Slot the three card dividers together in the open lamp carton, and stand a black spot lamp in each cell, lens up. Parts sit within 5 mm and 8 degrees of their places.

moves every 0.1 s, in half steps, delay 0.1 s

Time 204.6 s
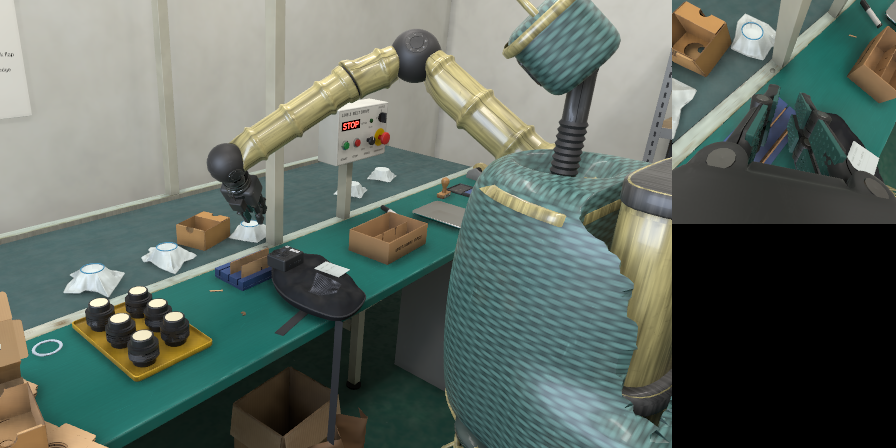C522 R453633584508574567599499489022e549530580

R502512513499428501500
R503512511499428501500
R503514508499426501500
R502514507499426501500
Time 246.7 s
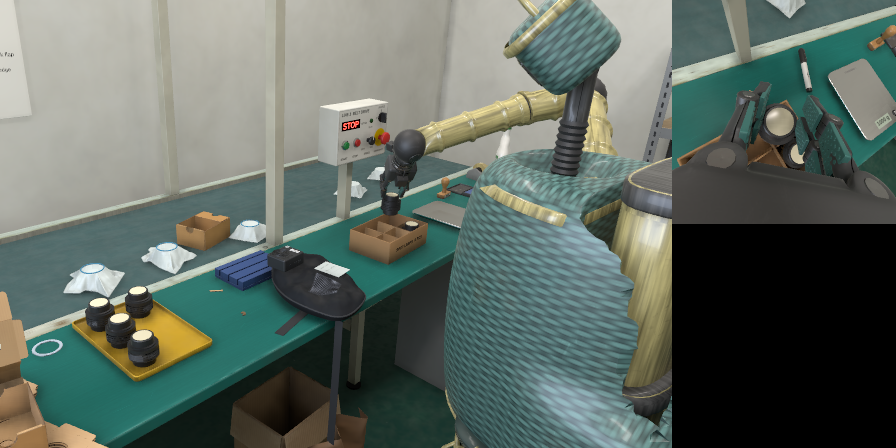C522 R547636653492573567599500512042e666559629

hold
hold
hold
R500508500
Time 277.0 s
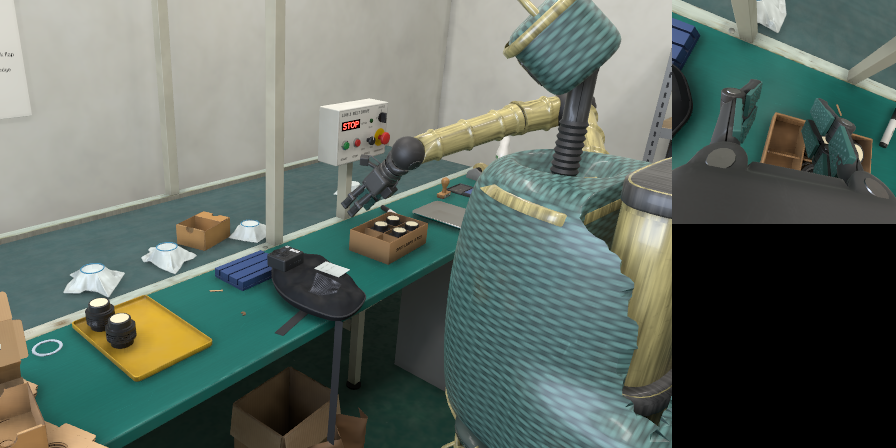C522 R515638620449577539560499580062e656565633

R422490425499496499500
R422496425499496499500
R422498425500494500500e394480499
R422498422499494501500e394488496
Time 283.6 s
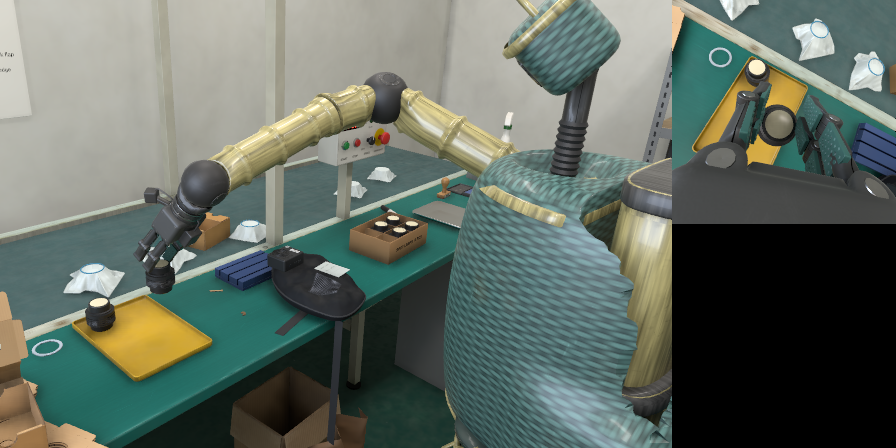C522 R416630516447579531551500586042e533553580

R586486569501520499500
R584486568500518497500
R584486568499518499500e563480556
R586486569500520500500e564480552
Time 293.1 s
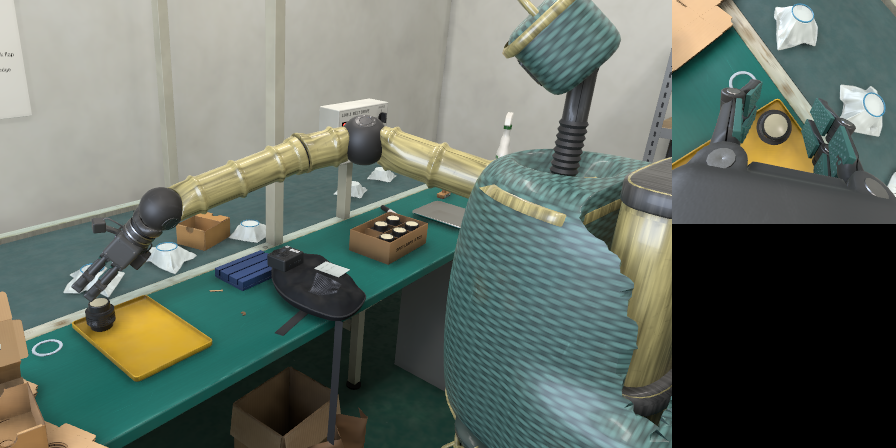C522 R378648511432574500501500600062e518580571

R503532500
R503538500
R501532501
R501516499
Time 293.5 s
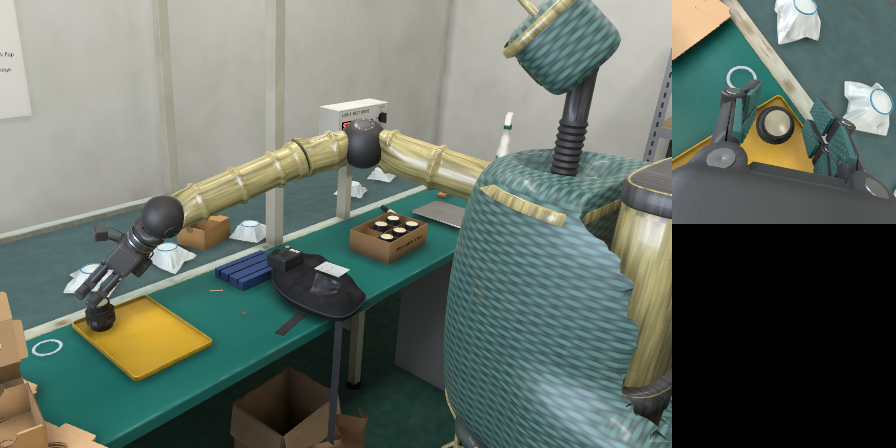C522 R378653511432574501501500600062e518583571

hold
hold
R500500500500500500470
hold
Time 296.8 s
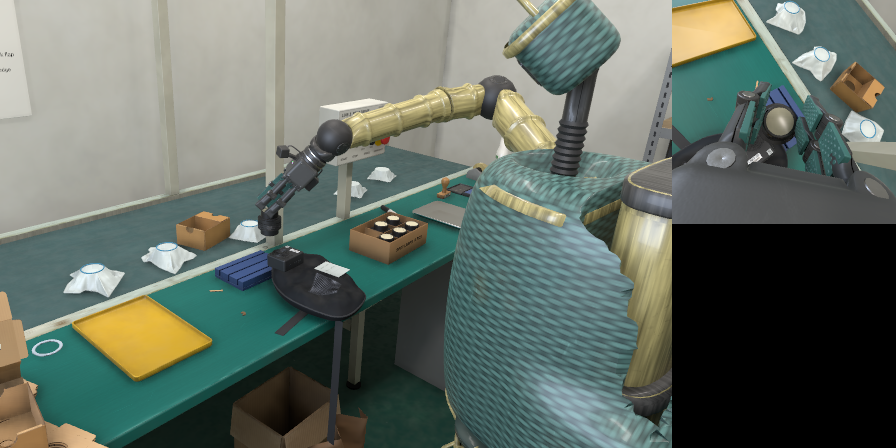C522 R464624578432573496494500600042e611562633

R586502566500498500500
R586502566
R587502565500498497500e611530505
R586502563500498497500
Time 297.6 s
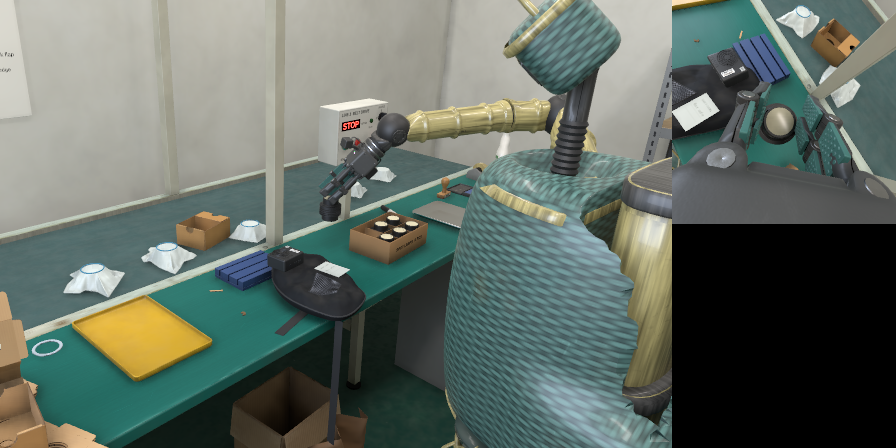C522 R504624609432573494491500600042e665575634

R581532559e590548481
R575538557500498500500
R568540550500498500500
R552534538500498500500
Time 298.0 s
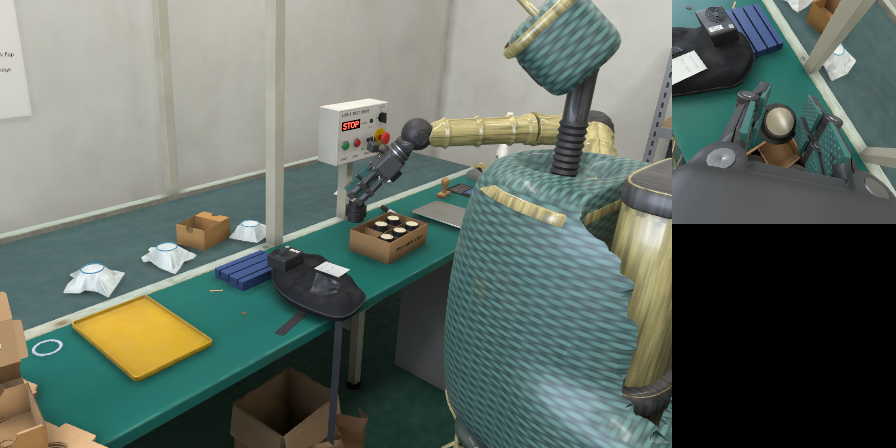C522 R519630621432573493489500599042e679583631

R532522524
R513510512
R503502503
hold
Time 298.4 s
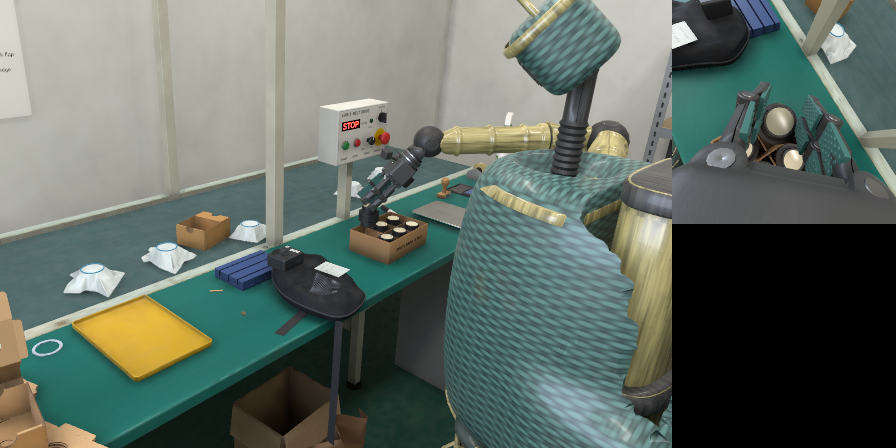C522 R527636627432573492488500599042e687588628

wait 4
R499498499
hold
hold
R499508499
R497520500
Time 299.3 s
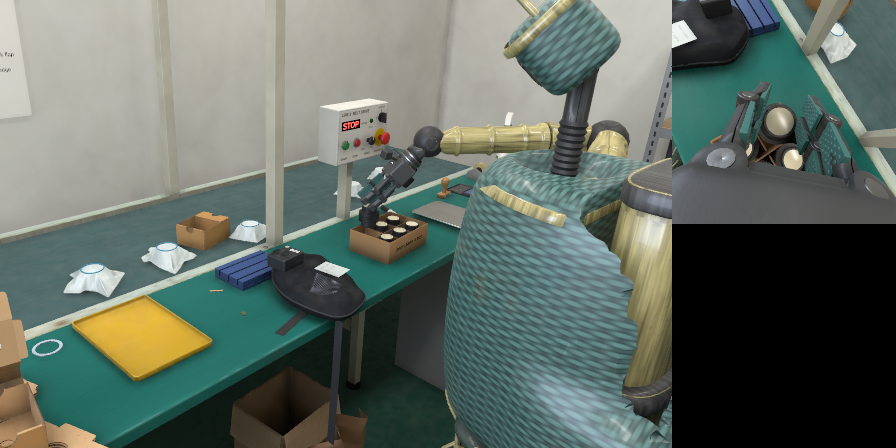C522 R527636627432573492488500599042e687588628

R499532501
R500540500
R501546499
R501546499
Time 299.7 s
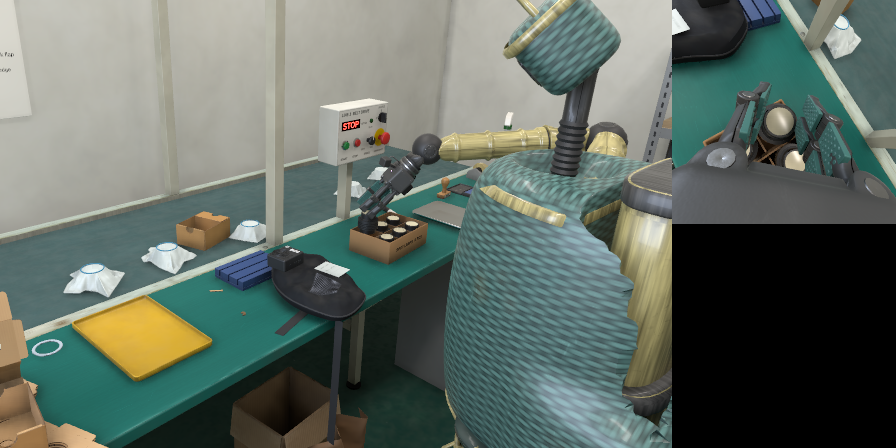C522 R527644628432573492488500599042e686590629

R500542497
R499536499
R500526500
R501520499
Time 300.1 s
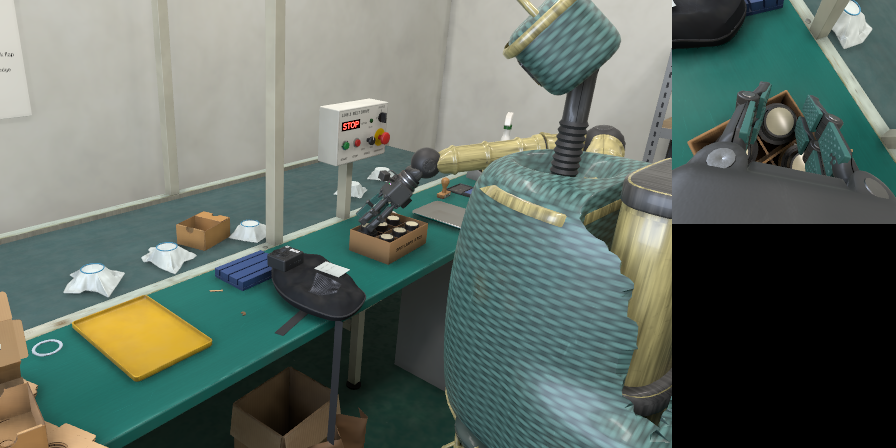C522 R527652628432573492488500599042e685591629

R501512499
hold
hold
R500500500501500499510
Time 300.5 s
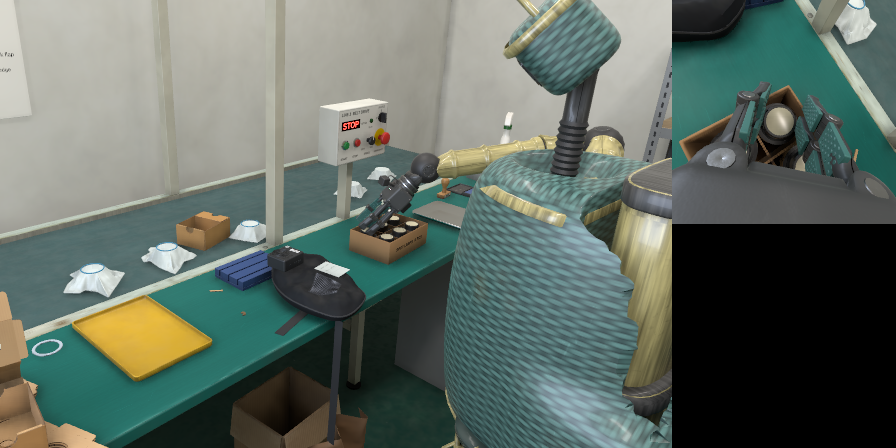C522 R527655627432573492488500599042e685592630

R500500500500500500506
R499500499
hold
hold
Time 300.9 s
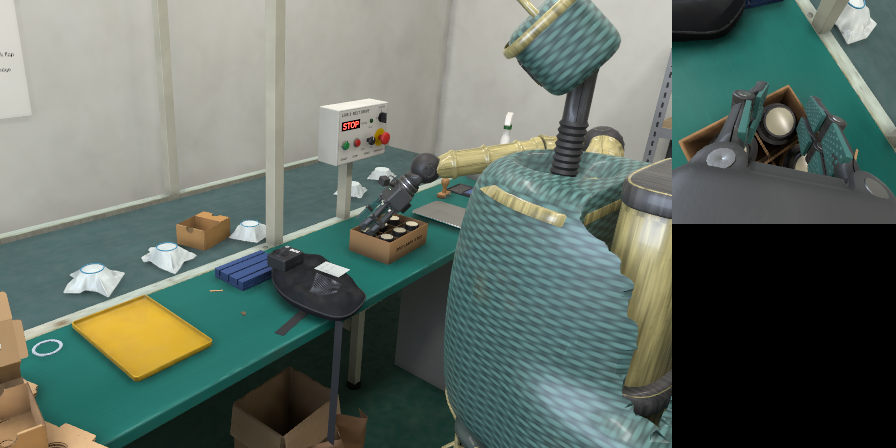C522 R527655628432573492488500599048e685592630

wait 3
R499478499
R501454499500500500540
R511432499501500499540
R521418500500500500540e526494486
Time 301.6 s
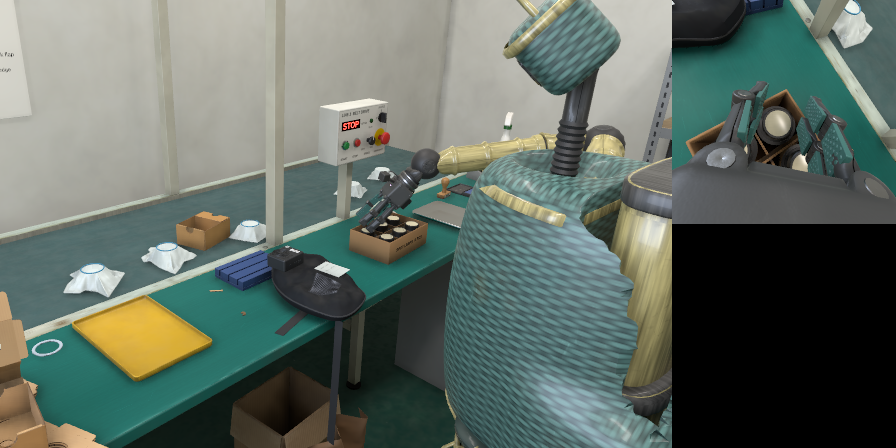C522 R528649628432573492489500599060e687590628

R533414502500500500540
R543418503
R544418505
R540426504
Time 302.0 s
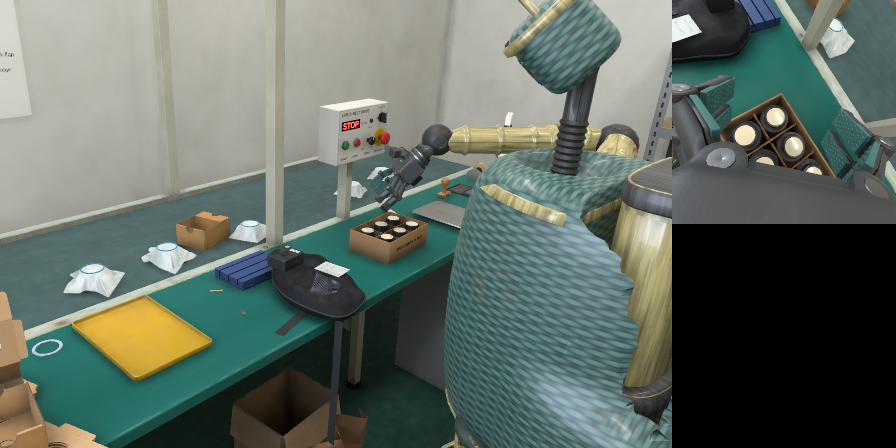C522 R536630628432573493489499599111e696589624

R530444503
R518464500
R508482500
hold
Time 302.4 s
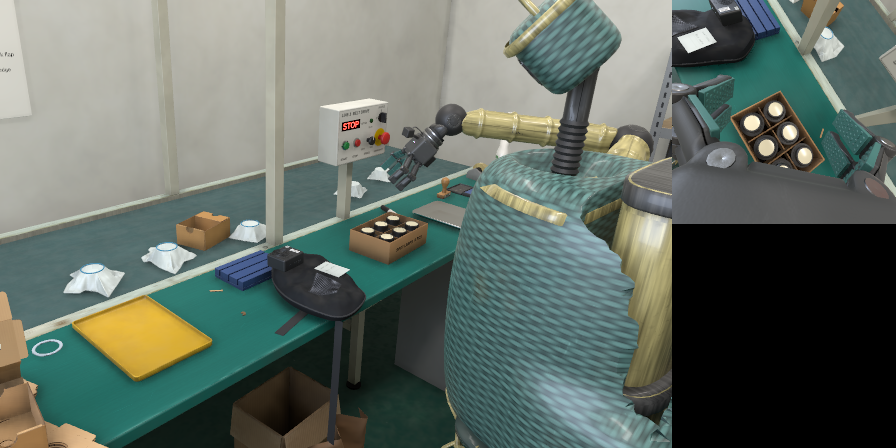C522 R542619629432573493489499599111e700589621

hold
hold
hold
hold
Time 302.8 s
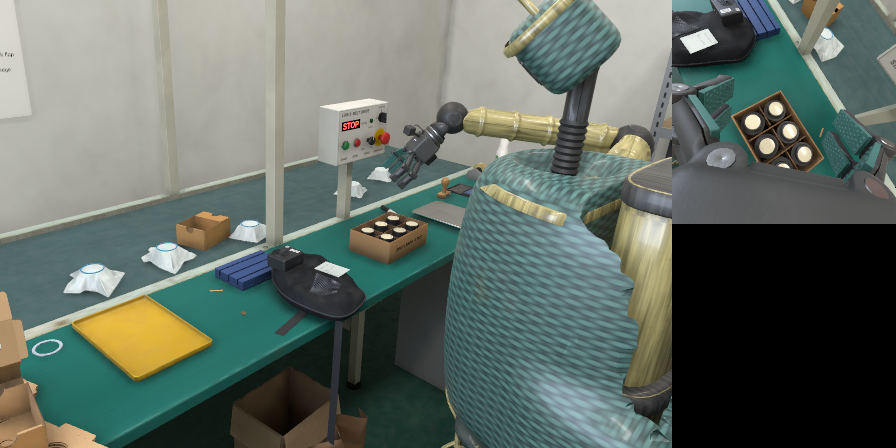C522 R542619629432573493489500599111e700589621

hold
hold
hold
hold
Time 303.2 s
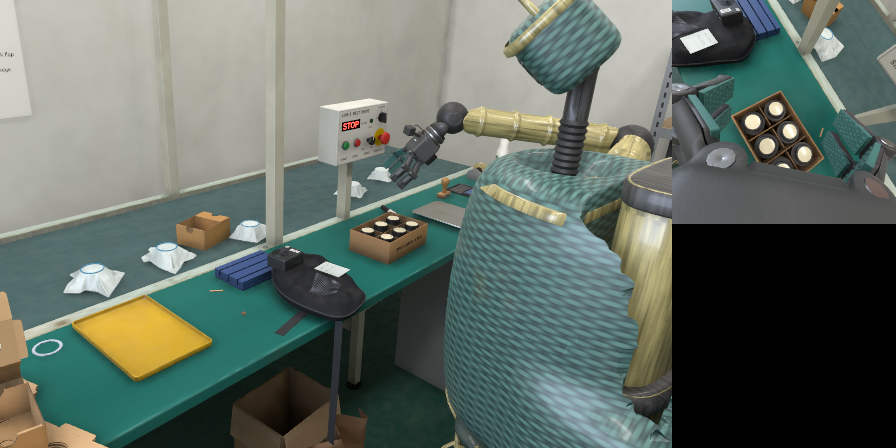C522 R542619629432573493489500599111e700589621

done
